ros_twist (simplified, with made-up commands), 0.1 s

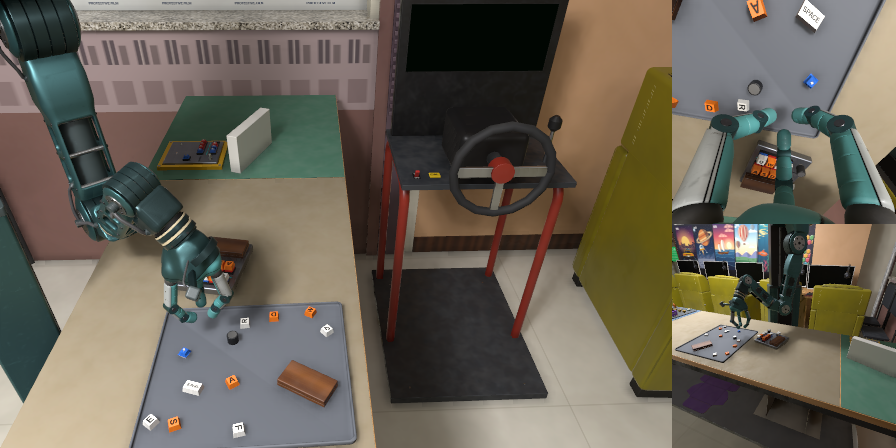R 140 -323 870, 1 1 -100, -62 78 0, 23, tips 0 -19 152, 17 10 152, -17 10 153. Base. Camera -61 -949 1495, 50 64 -58, 79 -62 1

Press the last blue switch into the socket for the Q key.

twist: {linear: {x: -0.117, y: -0.053, z: -0.036}, angular: {x: -0.08, y: 0.00, z: -0.31}}
gripper: {position: 0.023}
thumb: {thumb_x: 0.000, thumb_y: 0.000, thumb_z: 0.000}
index: {index_x: 0.000, index_y: 0.000, index_z: 0.000}
middle: {middle_x: 0.000, middle_y: 0.000, middle_z: 0.000}
cmd_vel: {linear: {x: 0.000, y: 0.000}, angular: {z: 0.00}}
